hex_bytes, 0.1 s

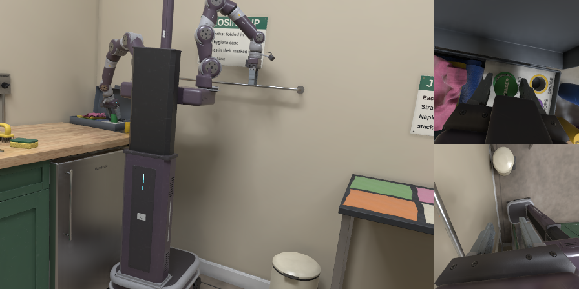R 183 -3 1837, 0 100 0, -31 0 -95, 54. L -650 293 2311, 19 89 40, 90 0 -43, 60. Base. Camera 1270, 2 18 98, 100 -9 0

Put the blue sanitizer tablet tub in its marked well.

8008008008008008006E08218027848008008005DE800800800
